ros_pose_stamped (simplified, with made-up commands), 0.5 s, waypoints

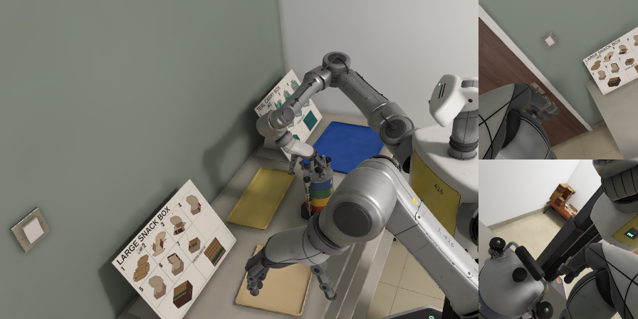R 353 -404 1026, 0 0 -100, -85 53 0, 97, tips 9 -7 134, 24 109 136, 6 104 135, -11 44 71. L 603 349 1393, 0 -1 -100, -87 50 0, 104, tips 9 10 133, 25 -112 135, 6 -113 135, -11 -113 131. Base. Camera 702 828 1995, -8 -82 -56, -97 20 -15
right_pose: {position: {x: 0.3530, y: -0.4043, z: 1.0255}, orientation: {x: 0.487, y: -0.873, z: -0.002, w: 0.001}}
right_gripper: {position: 0.0970}
right_thumb: {thumb_x: 0.0092, thumb_y: -0.0067, thumb_z: 0.1341}
right_index: {index_x: 0.0244, index_y: 0.1092, index_z: 0.1359}
right_middle: {middle_x: 0.0060, middle_y: 0.1039, middle_z: 0.1352}
right_ring: {ring_x: -0.0108, ring_y: 0.0437, ring_z: 0.0713}
left_pose: {position: {x: 0.6031, y: 0.3490, z: 1.3927}, orientation: {x: 0.501, y: -0.865, z: 0.003, w: 0.001}}
left_gripper: {position: 0.1037}
left_thumb: {thumb_x: 0.0088, thumb_y: 0.0099, thumb_z: 0.1331}
left_index: {index_x: 0.0249, index_y: -0.1124, index_z: 0.1349}
left_middle: {middle_x: 0.0065, middle_y: -0.1126, middle_z: 0.1353}
left_ring: {ring_x: -0.0113, ring_y: -0.1132, ring_z: 0.1313}
base: {forward: 0.0000, left: 0.0000, turn_left: 0.000}

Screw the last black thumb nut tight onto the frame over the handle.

right_pose: {position: {x: 0.3551, y: -0.4052, z: 1.0237}, orientation: {x: 0.491, y: -0.871, z: 0.002, w: 0.000}}
right_gripper: {position: 0.0858}
right_thumb: {thumb_x: 0.0100, thumb_y: 0.0001, thumb_z: 0.1339}
right_index: {index_x: 0.0258, index_y: 0.1032, index_z: 0.1353}
right_middle: {middle_x: 0.0066, middle_y: 0.0961, middle_z: 0.1354}
right_ring: {ring_x: -0.0109, ring_y: 0.0437, ring_z: 0.0709}
left_pose: {position: {x: 0.6033, y: 0.3490, z: 1.3926}, orientation: {x: 0.501, y: -0.865, z: 0.002, w: 0.001}}
base: {forward: -0.0001, left: 0.0001, turn_left: 0.000}
